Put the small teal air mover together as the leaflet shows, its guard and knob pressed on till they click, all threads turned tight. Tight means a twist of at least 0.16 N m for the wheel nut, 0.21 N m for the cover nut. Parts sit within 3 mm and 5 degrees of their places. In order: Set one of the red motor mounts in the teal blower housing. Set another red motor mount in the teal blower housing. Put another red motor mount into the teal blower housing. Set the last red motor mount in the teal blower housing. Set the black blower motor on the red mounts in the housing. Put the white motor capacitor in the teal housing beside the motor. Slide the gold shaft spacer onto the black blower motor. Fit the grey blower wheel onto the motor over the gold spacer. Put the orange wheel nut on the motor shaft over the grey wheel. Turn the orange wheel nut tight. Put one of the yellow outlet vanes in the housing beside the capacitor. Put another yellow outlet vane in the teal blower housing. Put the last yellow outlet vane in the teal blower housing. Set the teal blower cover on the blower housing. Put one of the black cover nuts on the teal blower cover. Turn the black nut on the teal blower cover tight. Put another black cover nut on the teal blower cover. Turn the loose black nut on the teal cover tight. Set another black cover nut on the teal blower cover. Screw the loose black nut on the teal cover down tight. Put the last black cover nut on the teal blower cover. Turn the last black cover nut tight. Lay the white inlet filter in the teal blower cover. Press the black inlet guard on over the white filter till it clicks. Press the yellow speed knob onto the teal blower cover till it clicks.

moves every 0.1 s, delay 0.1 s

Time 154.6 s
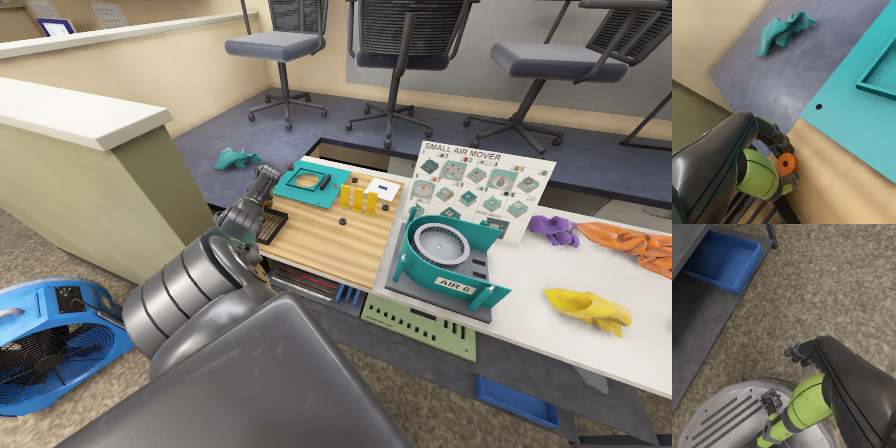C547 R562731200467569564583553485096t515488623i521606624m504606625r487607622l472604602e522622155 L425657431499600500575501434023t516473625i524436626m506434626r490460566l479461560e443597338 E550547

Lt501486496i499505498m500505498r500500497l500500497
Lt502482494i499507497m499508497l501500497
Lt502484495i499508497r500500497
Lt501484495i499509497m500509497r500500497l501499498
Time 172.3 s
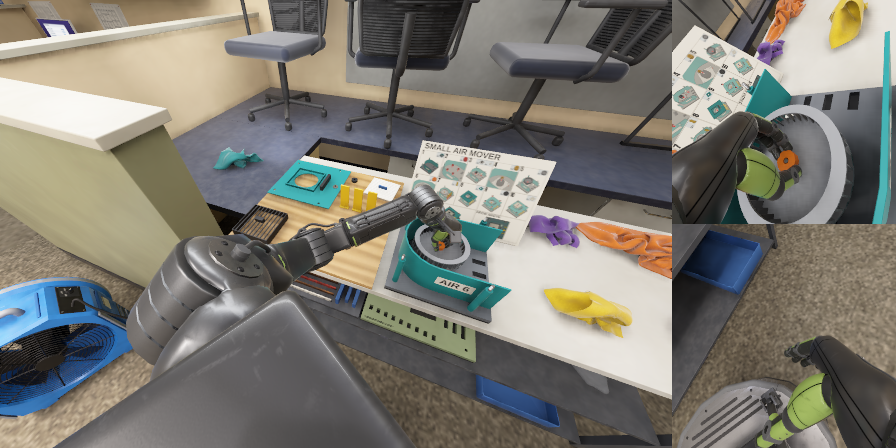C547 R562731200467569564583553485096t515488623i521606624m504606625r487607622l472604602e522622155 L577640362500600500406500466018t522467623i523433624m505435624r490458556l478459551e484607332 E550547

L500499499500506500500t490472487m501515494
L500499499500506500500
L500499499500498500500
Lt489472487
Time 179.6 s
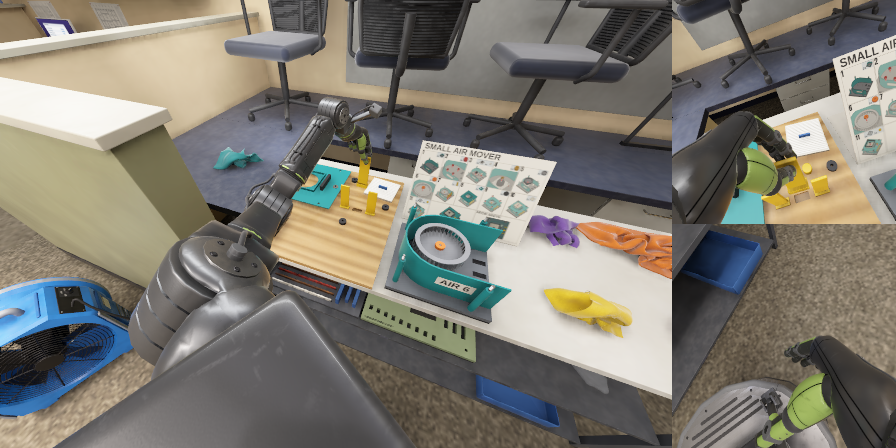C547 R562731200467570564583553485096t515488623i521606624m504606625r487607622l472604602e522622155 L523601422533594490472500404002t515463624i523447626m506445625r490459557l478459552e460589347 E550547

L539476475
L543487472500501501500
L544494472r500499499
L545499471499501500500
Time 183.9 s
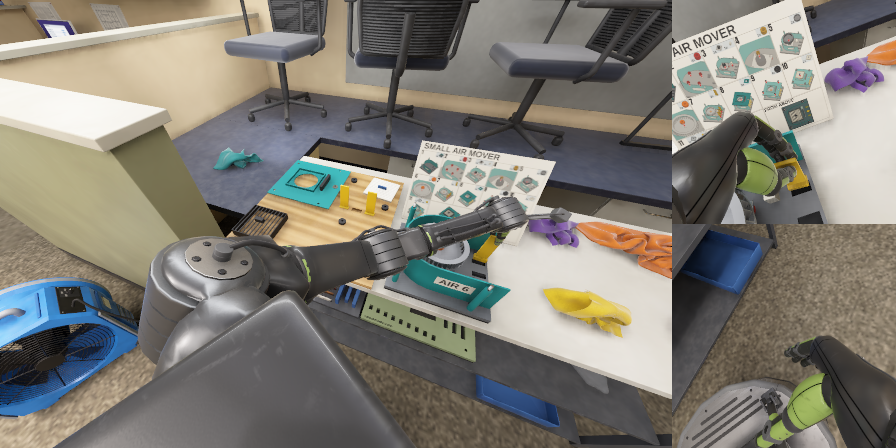C547 R562732200467569564583553485096t515488623i521606624m504606625r487607622l472604602e522622156 L616632361534594491472501404002t514463624i524448625m506445625r490457556l478458551e520594319 E550547

L499501499
hold
hold
hold
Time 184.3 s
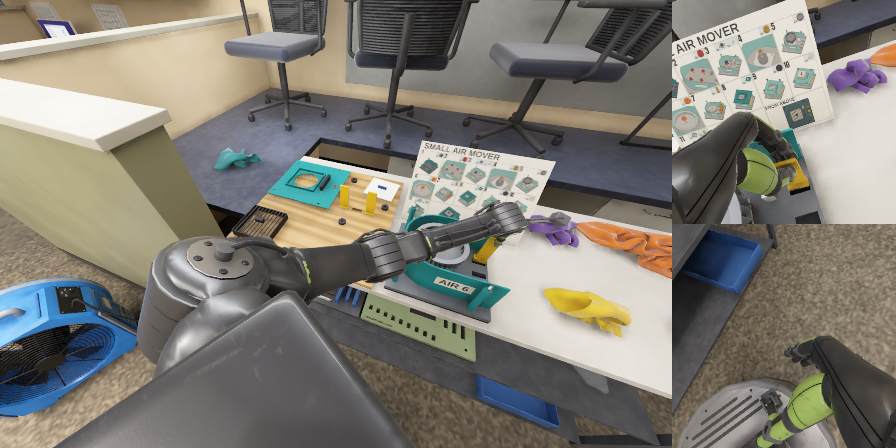C547 R562732200467569564583553485096t515488623i521606624m504606625r487607622l472604602e521622156 L616633361535594493474502403002t514463624i524448625m506445625r490457556l478458551e519596319 E550547

hold
L499499501
L499500502
L499502501t502489497m500504499
L498504500e498500503
L498504499
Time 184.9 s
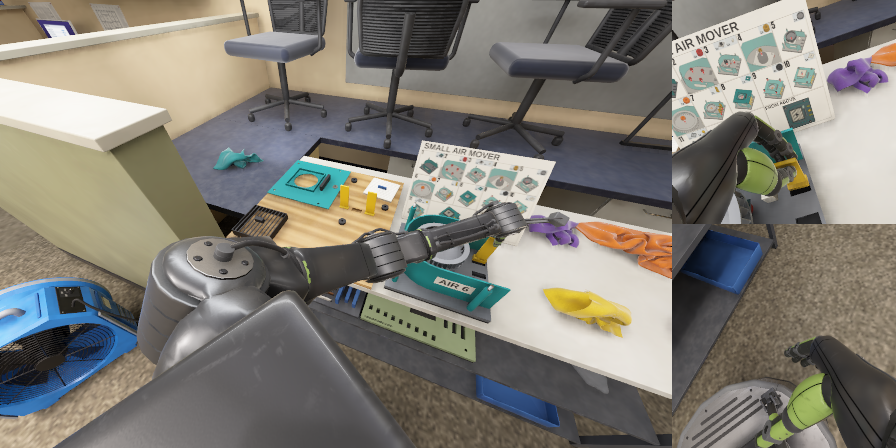C547 R562732200467569564583553485096t515488623i521606624m504606625r487607622l472604602e521622156 L616634361535594493474502404002t515463624i524448625m506445625r490457556l478458551e520595319 E550547

L498505501
L499499500
hold
L499499501
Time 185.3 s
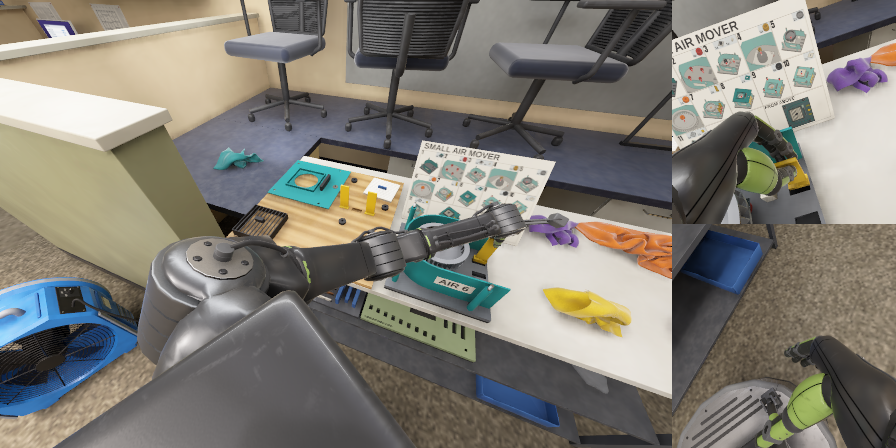C547 R562732200467569564583553485096t515488623i521606624m504606625r487607622l472604602e522622156 L617634361535594493474503404002t515463624i524448625m506445625r490457556l478458551e519595320 E550547

hold
hold
hold
L498497500
L498495500499499501500
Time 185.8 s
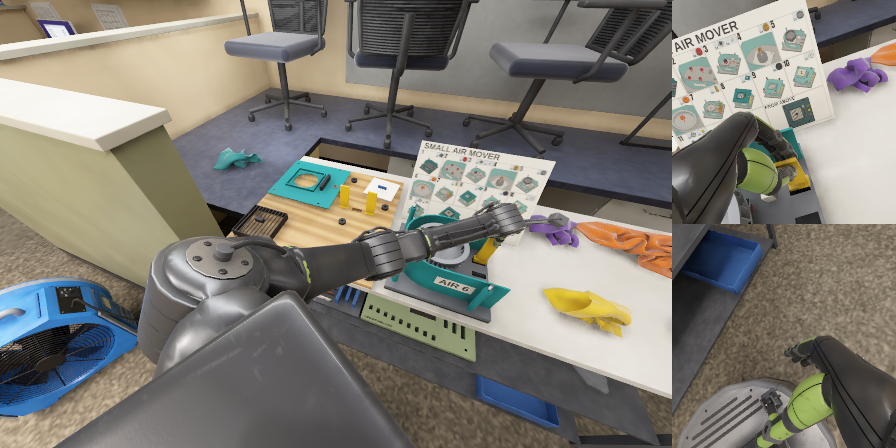C547 R562732200467569564583553485096t515488623i521606624m504606625r487607622l472604602e522622156 L616634361535594493474502404002t515463624i524448625m506445625r490457556l478458551e519595319 E550547

L498496500498499502500
L499497499497498503500
hold
hold
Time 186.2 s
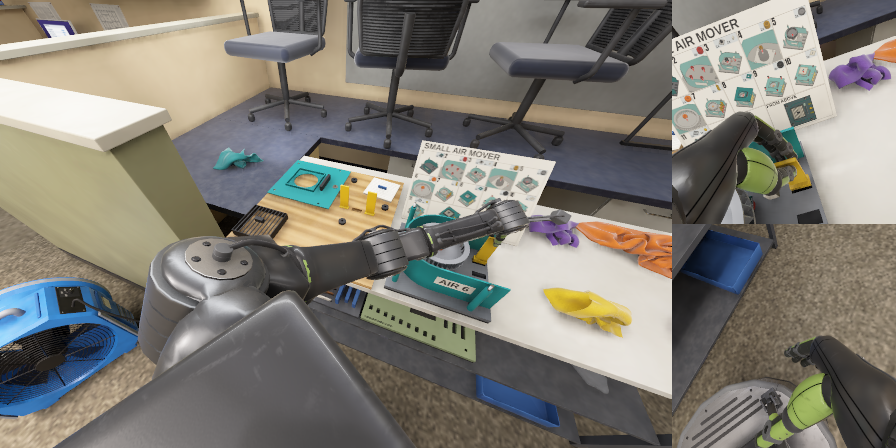C547 R562732200467569564583553485096t515488623i521606624m504606625r487607622l472604602e521622156 L616634361532594491476499403002t515463624i524448625m506445625r490457556l478458551e521593319 E550547

hold
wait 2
L499499500
L498501500500499500500
L498503500
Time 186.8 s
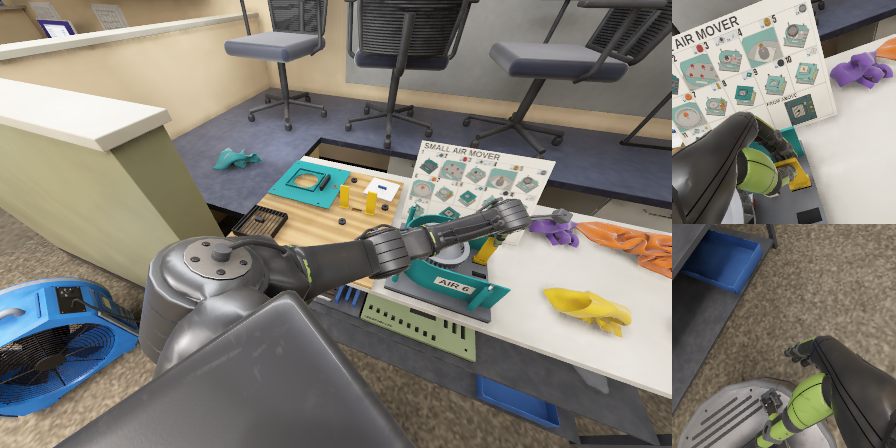C547 R562732200467569564583553485096t515488623i521606624m504606625r487607622l472604602e521622156 L616634361532594491476498403002t515463624i524448625m506445626r490457556l478458551e521593319 E550547

L499505499
L499505499
L499505500
L499504500
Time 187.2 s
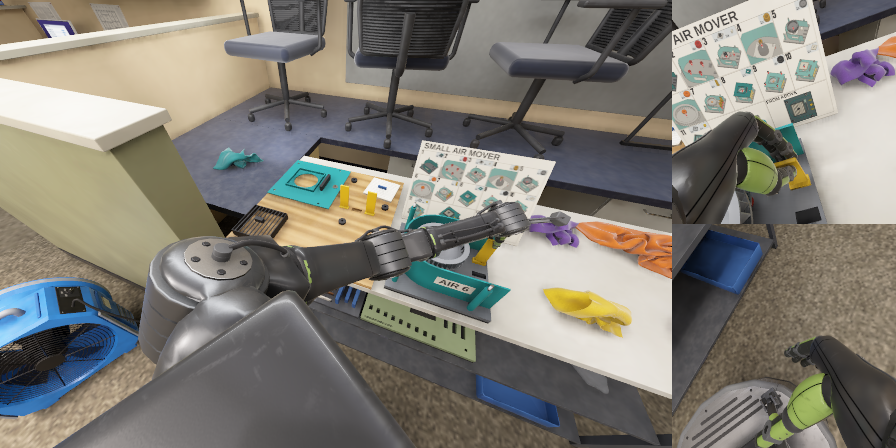C547 R562732200467569564583553485096t515488623i521606624m504606625r487607622l472604602e521622156 L616635361532594491477498403002t515463624i524448625m506445626r490457556l478458551e521593318 E550547

L499503500i498506498m500505497
L498502500
L498502500
hold
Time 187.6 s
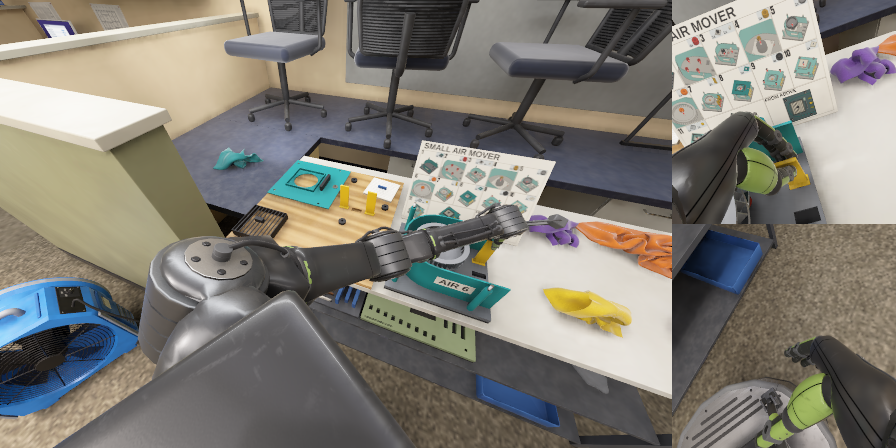C547 R562732200467569564583553485096t515488623i521606624m504606625r487607622l472604602e521622156 L616637361532594491477498403002t515463624i524448625m507445625r490457556l478458551e521594318 E550547

L499499500
L498499501500500500500
hold
hold
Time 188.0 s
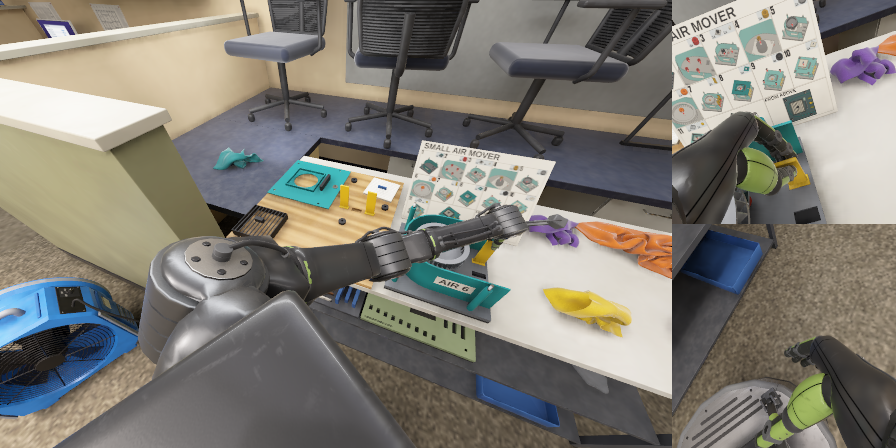C547 R562732200467569564583554485096t515488623i521606624m504606625r487607622l472604602e521622156 L616637361532594491477499403002t515463624i524448625m507445625r490457556l478458551e521594318 E550547

L499499500
hold
Lt501493498i499504499m499503499
Lt500498500i500501500m500501500
Lt500502500i500498500m500498500
Lt500504500i500496500m500496500
Lt500506499i501491499m500493499r500501501l500500501
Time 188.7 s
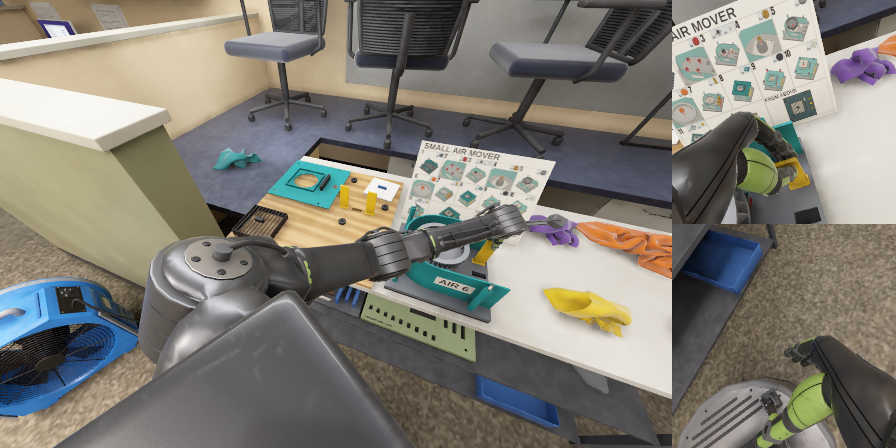C547 R562732200467569564583553485096t515488623i521606624m504606625r487607622l472604602e521622156 L616637361532594491477499403004t515464625i524447626m507444626r490457556l478458551e521594318 E550547

Lt500507500i500490500m500493500r500502503l501502503
Lt500503500i500493500r500501503l501503504
Li499497500r500502506l500501504
L499496500m499500500r500501505l500500503
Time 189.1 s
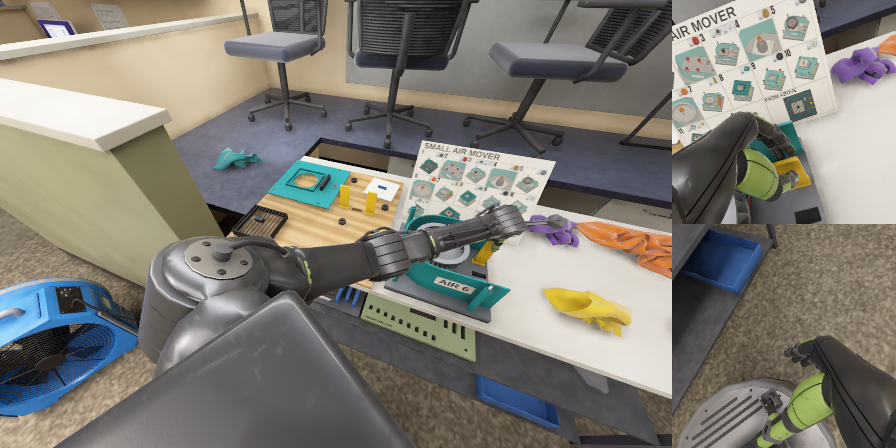C547 R562732200467569564583553485096t515488623i521606624m504606625r487607622l472604602e521622156 L616637361532594491477499403019t515471624i524437626m507437625r490459559l479460554e521594318 E550547

L498488500r500500504l500500503
L497478501t500502500i500498500m500498500r500500502
L494467503m500498500r500500502l500500502
L487463509r500500502
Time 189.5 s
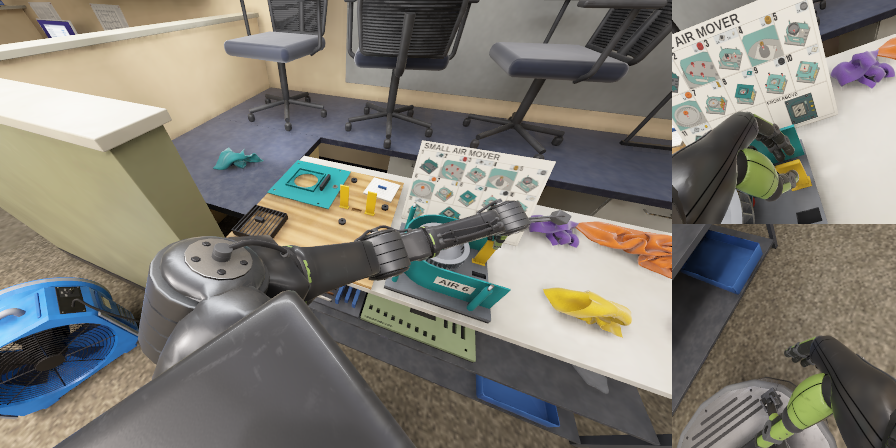C547 R562732200467569564583554485096t515488623i521606624m504606625r487607622l472604602e521622156 L615633361532594491477499403019t515470624i524436625m506436625r490459564l478460558e521593319 E550547

L473471518500501500500r500500502l501500501
L463483525500502500500
L458491529499503500500
L457493529l500501501
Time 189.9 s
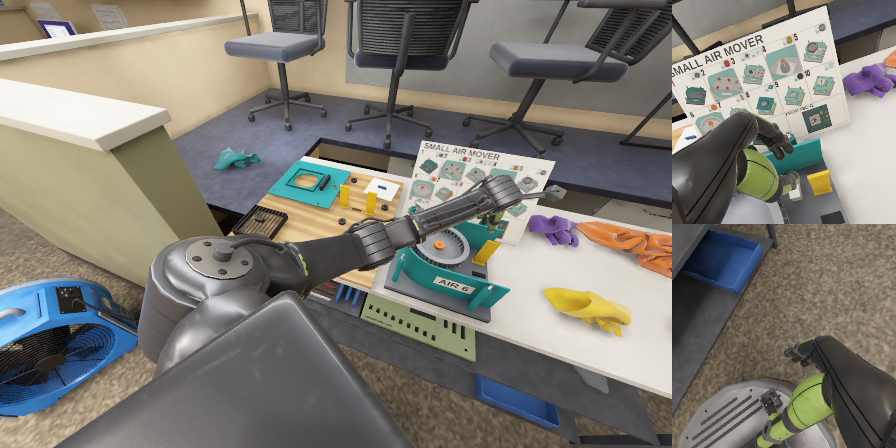C547 R562732200467569564583554485096t515488623i521606624m504606625r487607622l472604602e521622156 L606621368532594491476499403022t515472624i524435625m506435625r490459566l479460559e513595326 E550547

L457495529500502500500e464507520
L458495529500502500500e464504519
L458494529500502499500
L458494529500502500500
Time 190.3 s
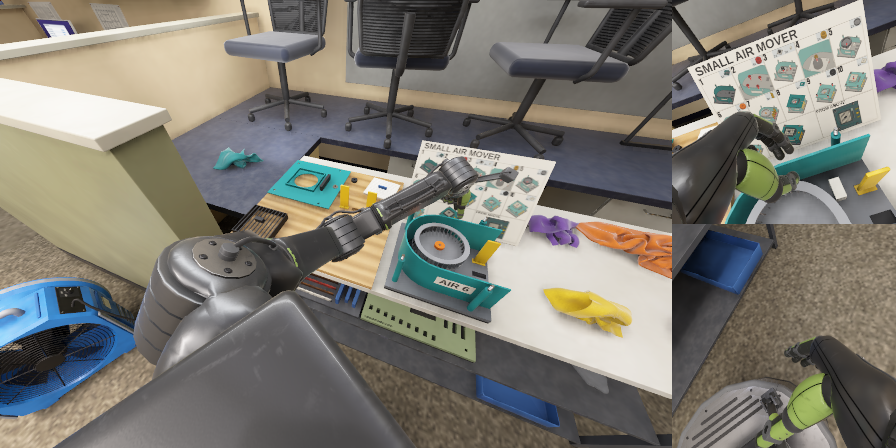C547 R562732200467569564583553485096t515488623i521606624m504606625r487607622l472604602e522622155 L588619380532594490472499404022t515472624i524435625m506435625r490460566l479461560e498598334 E550547

L458494529500502500500
L458494529500502500500
L458495528500502500500
L458494528500502500500
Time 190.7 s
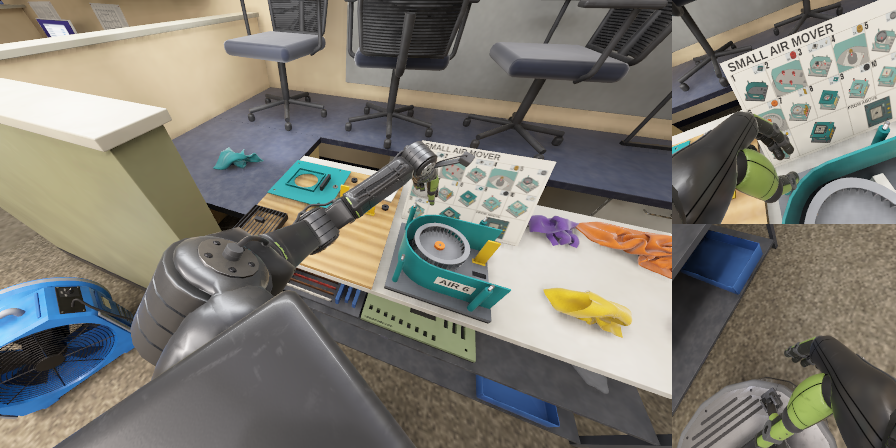C547 R562731200467569564583553485096t515488623i521606624m504606625r487607622l472604602e522622155 L570617393532594489469499405022t515472624i524435625m506435625r490460566l479461560e485599340 E550547

L458494529500502500500
L458494529500502500500
L458495529500502500500
L458496528500502500500
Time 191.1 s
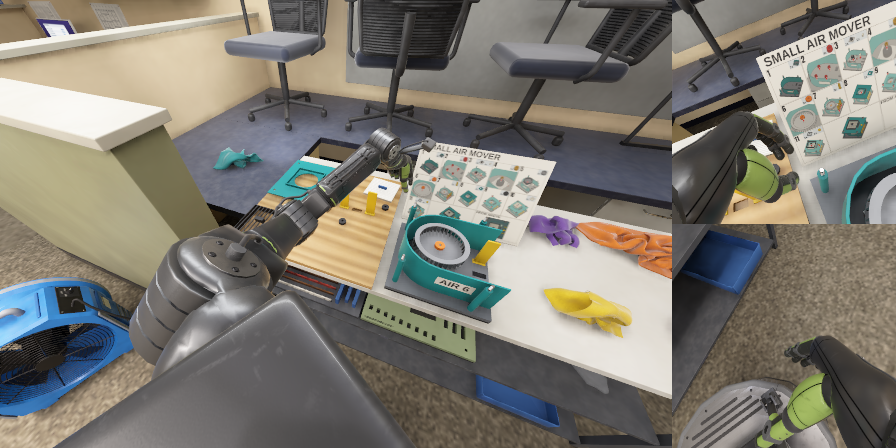C547 R562731200467569564583553485096t515488623i521606624m504606625r487607622l472604602e522622155 L555615403532594488467500406022t515472624i524435625m506435625r490460566l479461560e473596343 E550547

L459497529
L463505526500502500500
L474520517
L485531509
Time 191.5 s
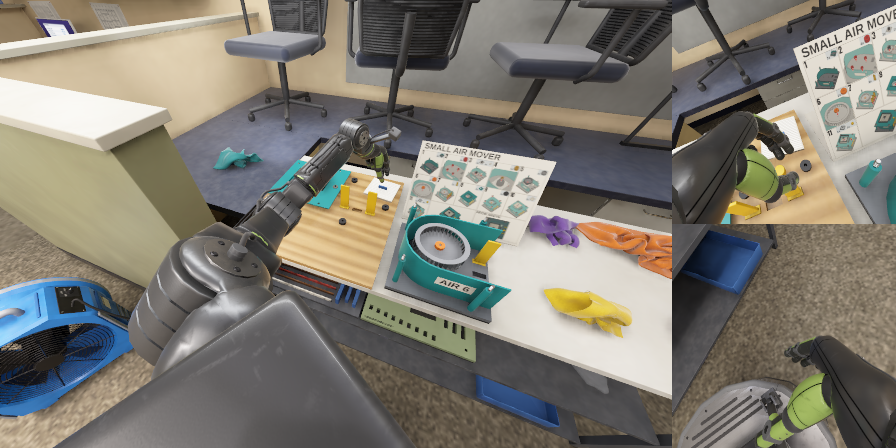C547 R562731200467569564583553485096t515488623i521606624m504606625r487607622l472604602e522622155 L535614417532594487463499407022t515472624i524435625m506435625r490460566l479461560e464593346 E550547

L495529503
L500520500
L501510498501500500500
hold
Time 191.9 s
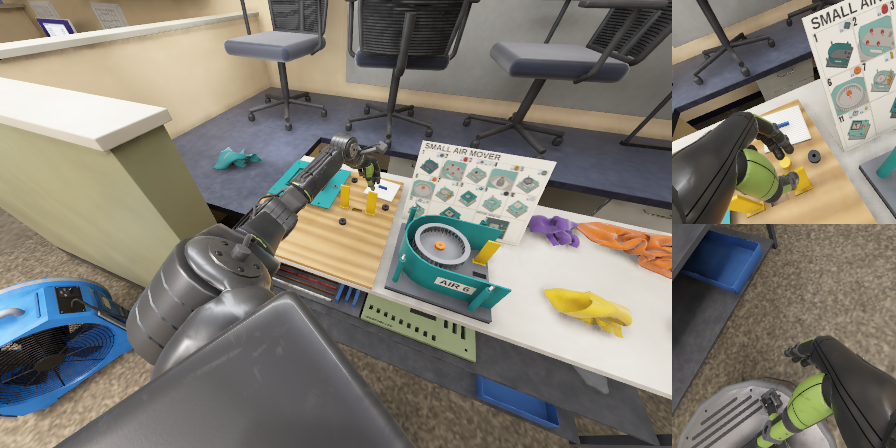C547 R562731200467570564583553485096t515488623i521606624m504606625r487607622l472604602e522622155 L531626419532594487463499407022t515472624i524435625m506435625r490460566l479461560e462596344 E550547

hold
hold
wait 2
L502499498
hold
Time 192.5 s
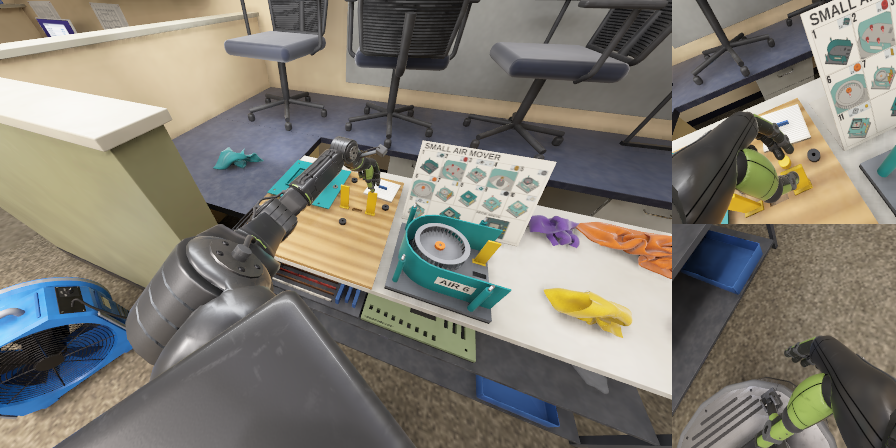C547 R562731200467570564583553485096t515488623i521606624m504606625r487607622l472604602e522622155 L531627419532594487463500407022t515472624i524435625m506435625r490460566l479461560e462596343 E550547

hold
hold
L500507499500498500500
L500516499
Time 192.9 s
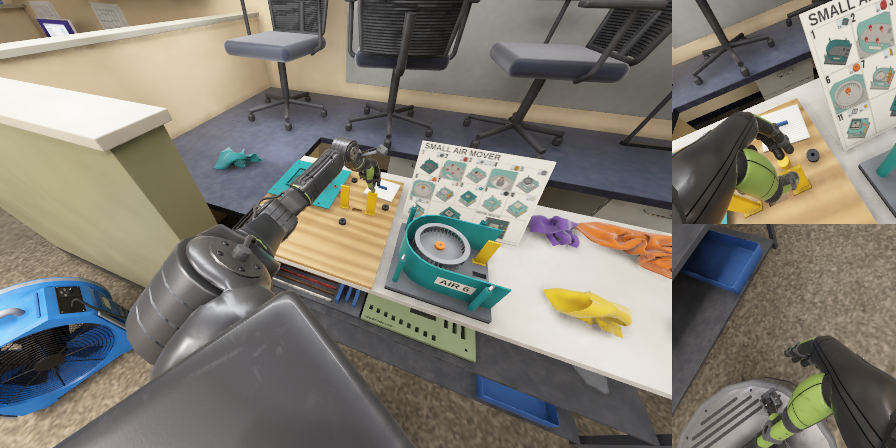C547 R562731200467570564583553485096t515488623i521606624m504606625r487607622l472604602e522622155 L532627419532594487463500407022t515472624i524435625m506435625r490460566l479461560e462596343 E550547

L501519498500498499500
L501516499t500495500i500505500m500505500
L500511499
L500508499t500495500i500505500m500505500
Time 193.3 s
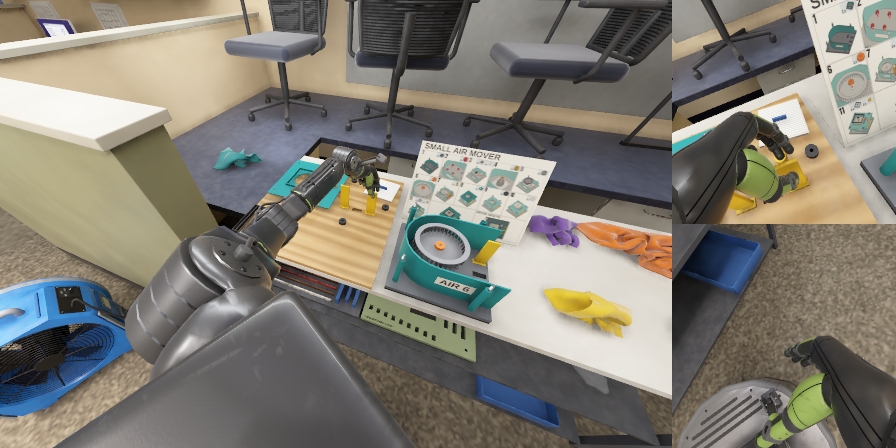C547 R562731200467570564583553485096t515488623i521606624m504606625r487607622l472604602e522622155 L532634419533594488465500406021t515471624i524436625m506435625r490460566l479461560e463599341 E550547

Lt500495500i500505500m500505500
Lt500496500i500505500m500505500
L500499499t500496500i500505500m500505500
Lt500495500i500505500m500505500
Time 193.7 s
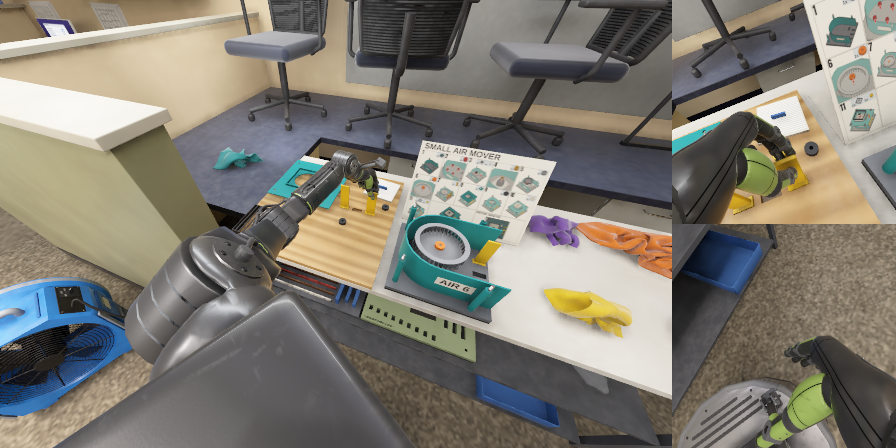C547 R562731200467570564583553485096t515488623i521606624m504606625r487607622l472604602e522622155 L532636419533594488465500406008t515465624i524442626m506442625r490460566l479461560e463600341 E550547

Lt500495500i500505500m500505500
Lt500497499i499501499m500501499
Lt501493497i499503498m500502498r500500498l500499498
Lt501488496i498504498m499504497r500500497l501500497
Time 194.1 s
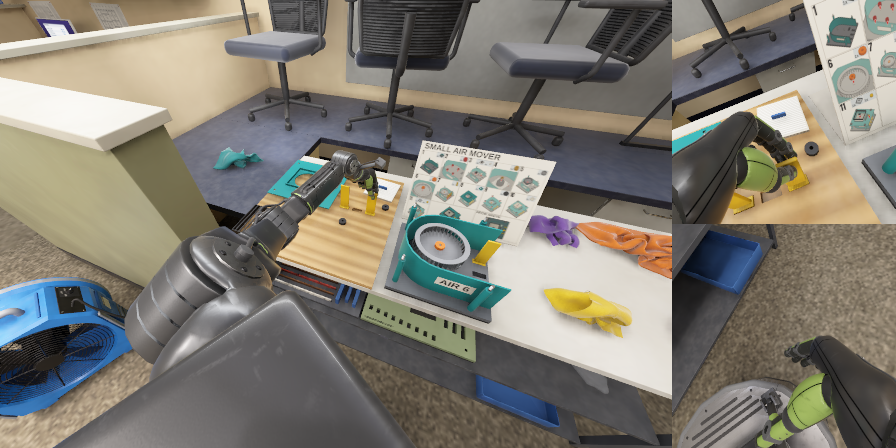C547 R562731200467569564583553485096t515488623i521606624m504606625r487607622l472604602e522622155 L532636419533594488465500406003t515464625i524446626m506445626r490460566l479461560e463600341 E550547

Lt501489496l501499497
Li499505498m499506497r500500497l501499497
L500496499i499506498r500500497
L500490499l500500498
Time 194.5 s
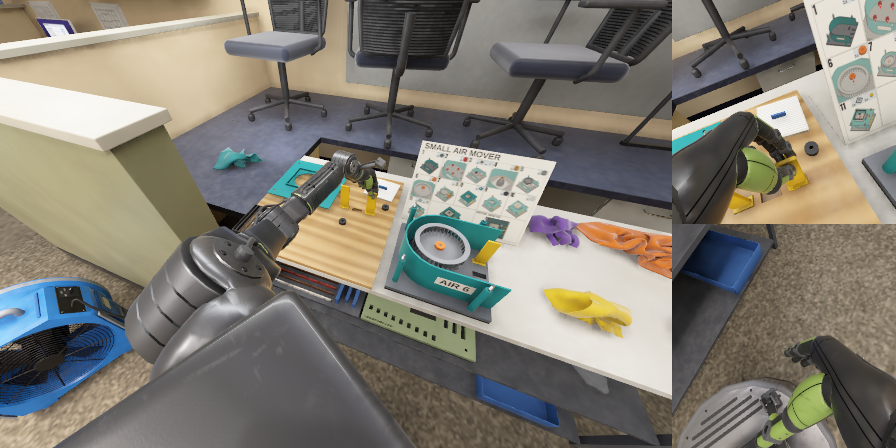C547 R562731200467569564583553485096t515488623i521606624m504606625r487607622l472604602e522622155 L532637419533594488465500406002t515462624i523445626m506445625r490460563l479460557e463600341 E550547

L500480499m500505498r500500497l500500498e496492505
L501471500e496489507
L500461500r500500497l500499498
L501452499
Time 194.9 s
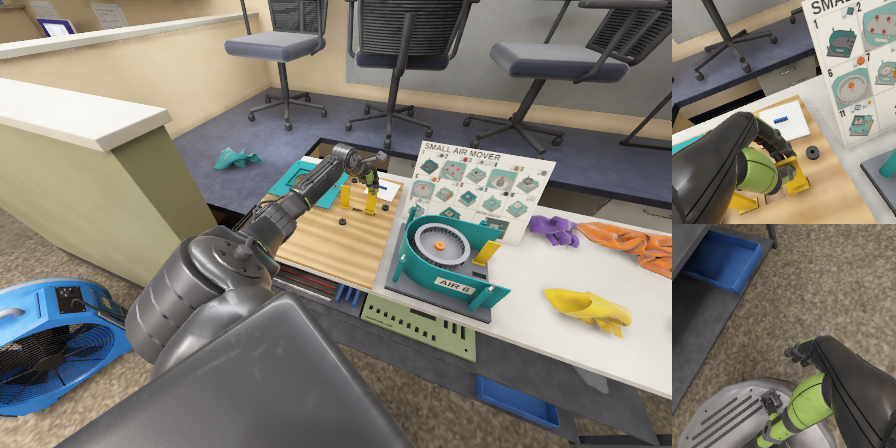C547 R562732200467569564583553485096t515488623i521606624m504606625r487607622l472604602e522622155 L532630419533594488465500406002t515462624i523446625m506445625r490460560l479460554e461597343 E550547

L502447498r500499498l500499498
L505446495
L510449490
L518453483r499499499l500499499
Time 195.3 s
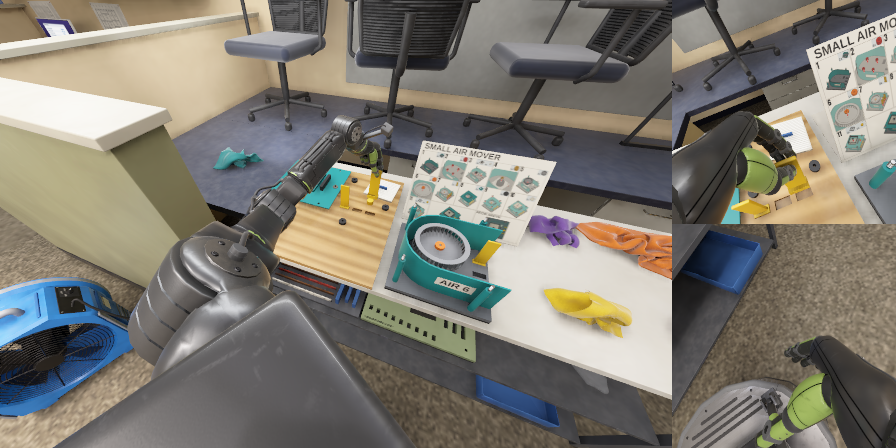C547 R562731200467570564583553485096t515488623i521606624m504606625r487607622l472604602e522622155 L533609418533594488465501406002t515462624i523446625m506445625r490459557l478459552e462590347 E550547

L527462476
L533472470500500501500
L537483466r500499499
L540492465500500501500
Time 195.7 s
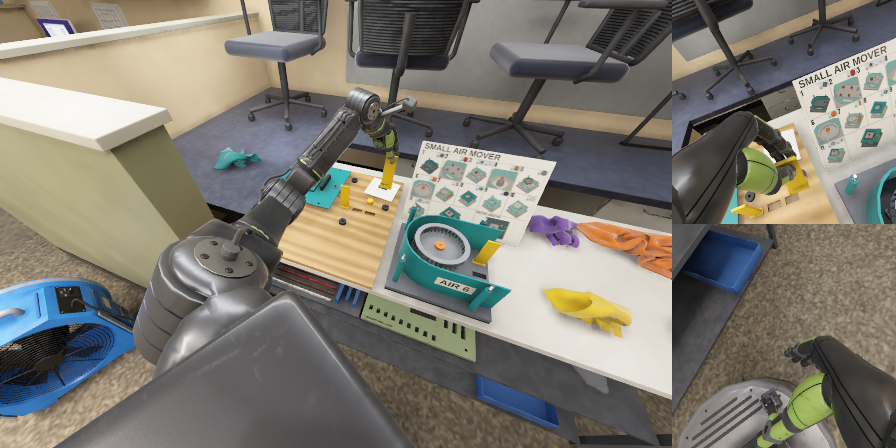C547 R562732200467570564583553485096t515488623i521606624m504606625r487607622l472604602e522622155 L543593409532594488466500406002t515462624i523446625m506445625r490458557l478458551e469586349 E550547

L540499465
L540501464
L539503463
L539503463
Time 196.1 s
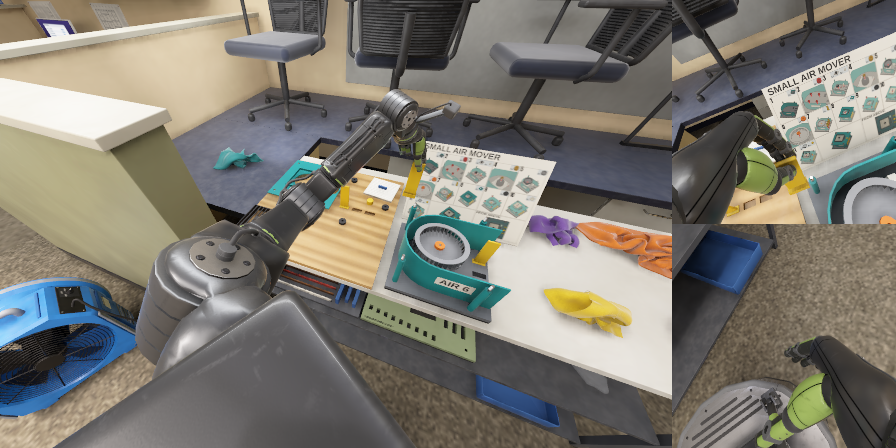C547 R562732200467569564583553485096t515488623i521606624m504606625r487607622l472604602e522622155 L559592395531594489466500406002t515462624i523446625m506445625r490457556l478458551e480588347 E550547

L539502464500500501500
L540502464e530499491
L539503464
L538503465
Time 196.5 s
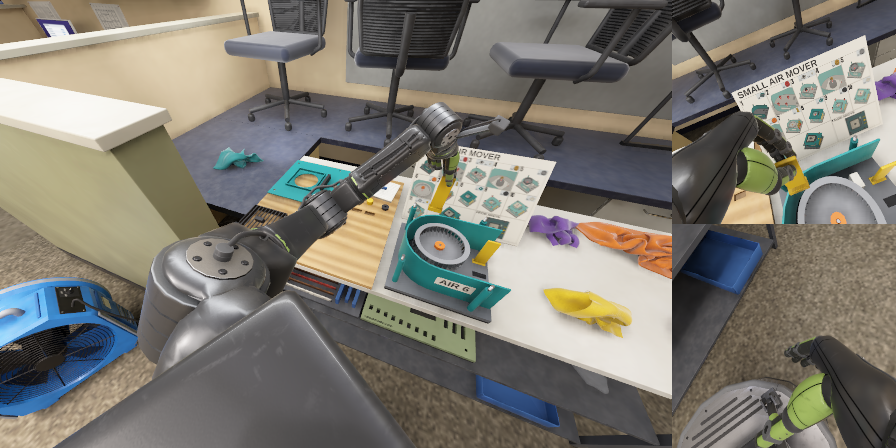C547 R562731200467569564583553485096t515488623i521606624m504606625r487607622l472604602e522622155 L577594380530595489466499406002t515462624i523446625m506445625r490457556l478458551e492589343 E550547

L539502465
L539502464
L538505464500499501500
L537509465
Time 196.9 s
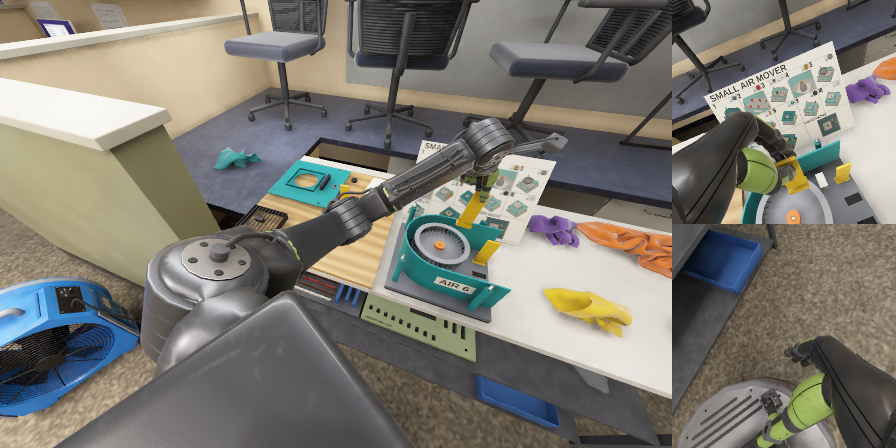C547 R562731200467569564583553485096t515488623i521606624m504606625r487607622l472604602e522622155 L593595365530595488466499406002t515462624i523446625m506445625r490457556l478458551e506589336 E550547

L534517468
L529527473
L522537480e509509484
L513545487
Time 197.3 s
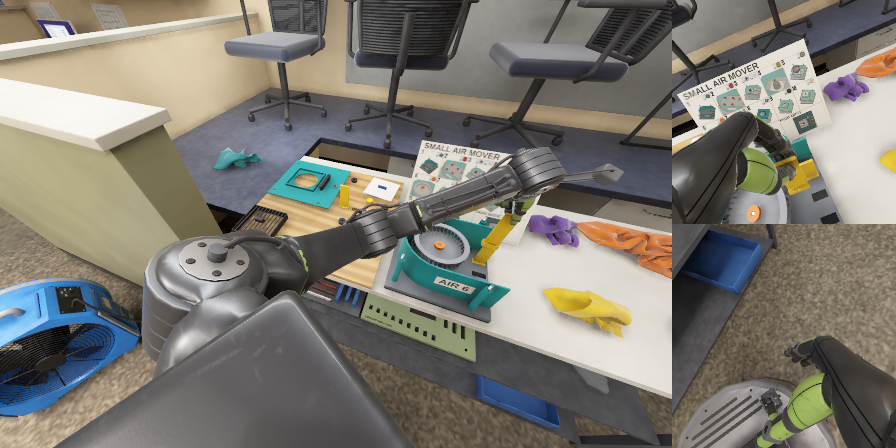C547 R562731200467569564583553485096t515488623i521606624m504606625r487607622l472604602e521622156 L608603352529595489467499406002t515462624i523446625m506445625r490457556l478458551e517589327 E550547

L505548494
L501547498
L499539500
L498530500
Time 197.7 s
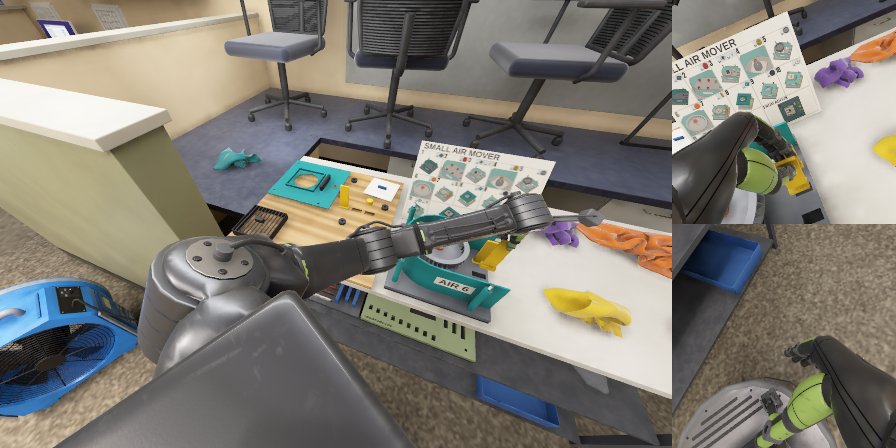C547 R562732200467569564583553485096t515488623i521606624m504606625r487607622l472604602e522622156 L613623348529595489467499406002t515462624i523446625m506445625r490457556l478458551e516596322 E550547

L499517500
L499507500
hold
hold
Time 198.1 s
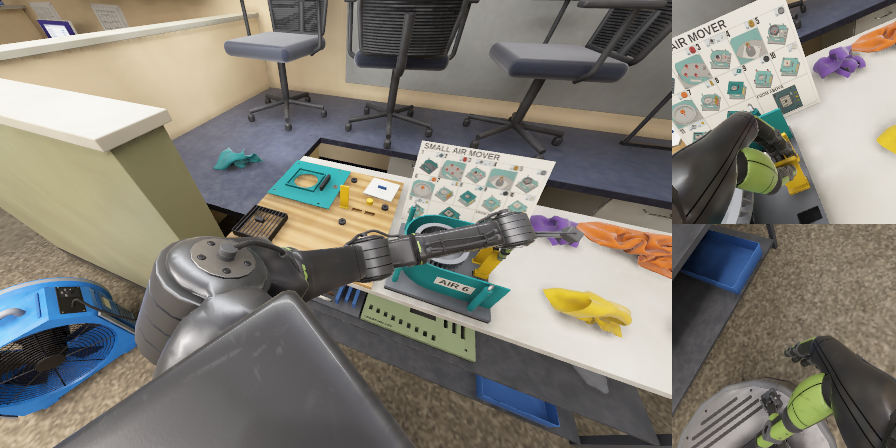C547 R562732200467569564583553485096t515488623i521606624m504606625r487607622l472604602e522622156 L613633348529595489467499406002t515462624i523446625m506445625r490457556l478458551e515599320 E550547

hold
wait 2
L497498501
hold
hold
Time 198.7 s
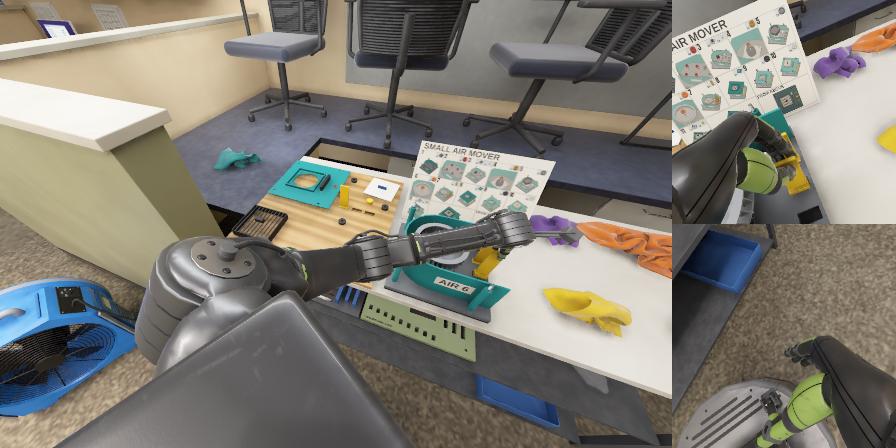C547 R562732200467569564583553485096t515488623i521606624m504606625r487607622l472604602e522622156 L612632348529595489467499405002t515462624i523446625m506445625r490457556l478458551e515599321 E550547

hold
L498500501501501498500
L498500501501501496500
L497501502501501496500
L498502501
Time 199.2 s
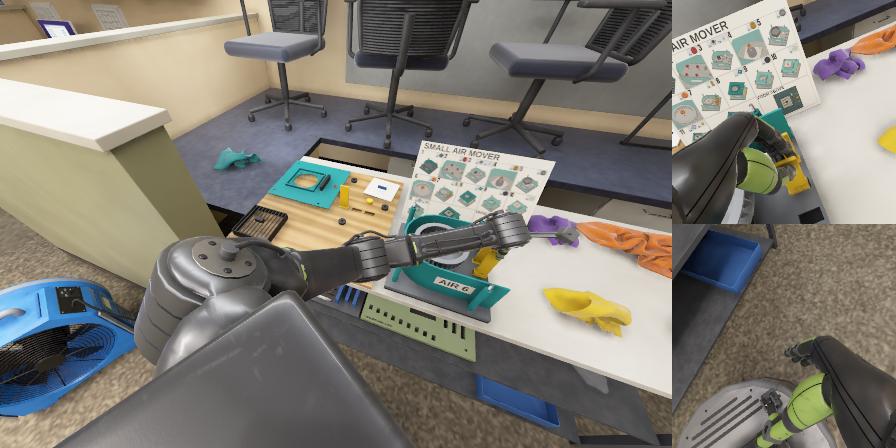C547 R562732200467569564583553485096t515488623i521606624m504606625r487607622l472604602e521622156 L612633349532594489467501406002t515462624i523446625m506445625r490457556l478458551e513601321 E550547

hold
hold
hold
hold
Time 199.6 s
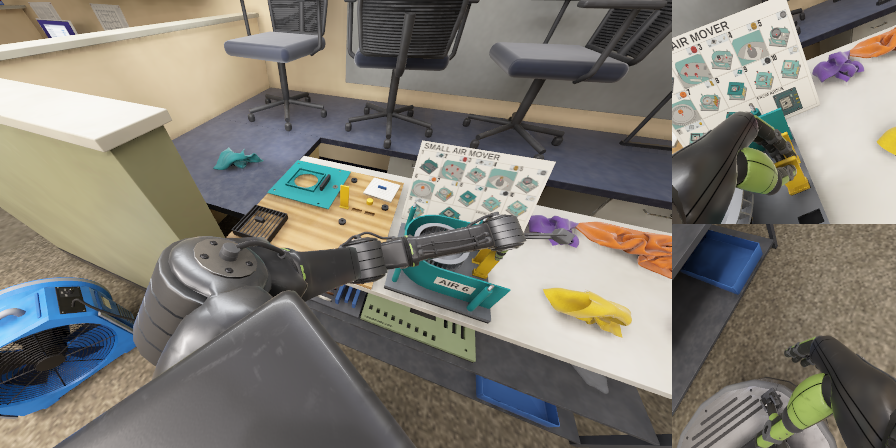C547 R562732200467569564583553485096t515488623i521606624m504606625r487607622l472604602e522622156 L612634349533594490466502406002t515462624i523446625m506445625r490457556l478458551e512602321 E550547

L500499500500499500500
L500500500
L500502500
L499504500
L499505500
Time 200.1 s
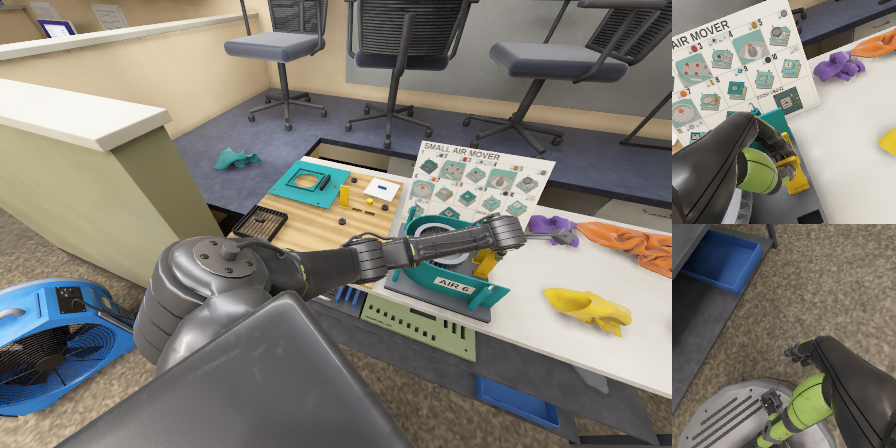C547 R562732200467569564583553485096t515488623i521606624m504606625r487607622l472604602e522622156 L612634349533594490467502406002t515462624i523446625m506445625r490457556l478458551e512601321 E550547

L499504500
L499503500
L499502500
L499502500t500491497r500499500
